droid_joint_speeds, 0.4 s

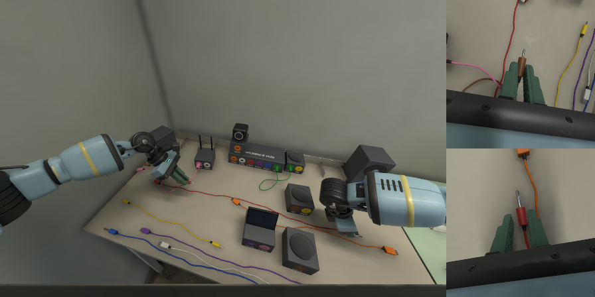R joints 96 60 -121 111 -116 93 165, 334 -445 30, -17 -55 -82, -96 28 1, 23. L joints 84 44 -85 88 -70 66 -64, 482 152 116, -10 -57 -82, -99 17 1, 10. Torso joints 505. Base. Head 0 40. Camera 115 0 590, 76 0 -64, 0 -100 0

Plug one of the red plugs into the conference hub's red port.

[-0.07, -0.04, -0.01, -0.08, -0.03, -0.06, 0.01, 0.79, 0.00, 0.00, 0.00, 0.00, 0.00, 0.00, 0.00, 1.00, 0.000, 0.000, 0.000, 0.000, 0.00, 0.00]
